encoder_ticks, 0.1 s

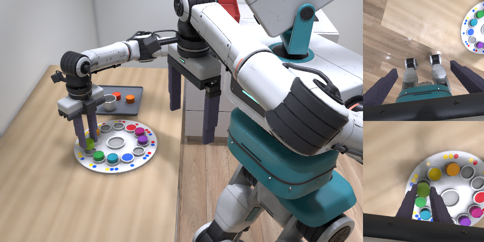R joints 54 60 -46 100 -105 104 -79, 454 -369 60, 0 0 -100, -94 -35 0, 30. L joints 121 8 -80 97 -57 99 -85, 304 -30 302, 0 0 -100, 0 -100 0, 128. Torso joints 314. Base. Camera 660 530 790, -41 -69 -59, -87 50 2
2663,2736,1522,3185,853,3227,1147,30,3430,2140,1141,3157,1402,3173,1081,128,314,0,0,2048

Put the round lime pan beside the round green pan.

2659,2736,1521,3184,851,3221,1145,1,3430,2140,1141,3157,1402,3173,1081,128,314,0,0,2048
